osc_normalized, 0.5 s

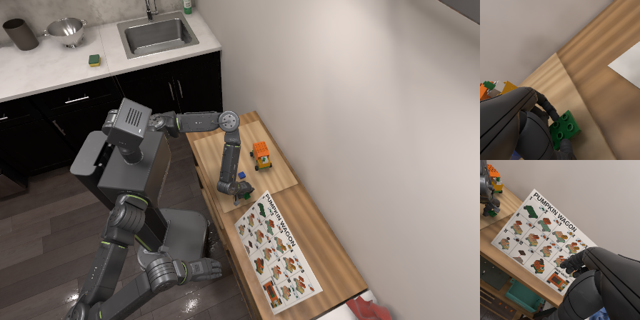R 361 -339 1151, 0 0 -100, 91 42 0, 81, tips 13 -10 103, 18 89 104, 3 90 105, -11 90 102, -24 88 86. L 479 93 850, 3 2 -100, -81 -59 -3, 17, tips 14 -18 91, 14 -58 91, 5 -37 53, -8 -34 48, -18 -34 44. Base. Camera 480 -497 2068, -4 55 -83, 99 10 2

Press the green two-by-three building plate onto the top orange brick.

[-0.002, 0.003, 0.002, 0.000, 0.000, 0.000, -1.00, 0.000, 0.000, 0.000, 0.000, 0.000, 0.000, 0.000, 0.000, 0.000, 0.000, 0.000, 0.000, 0.000, 0.000, 0.000, 0.136, 0.538, 0.354, -0.053, 0.014, -0.153, 0.96, 0.000, 0.000, 0.000, 0.000, 0.000, 0.000, 0.000, 0.000, 0.000, 0.000, 0.000, 0.000, -0.002, -0.006, -0.006, 0.000, 0.000, 0.000]
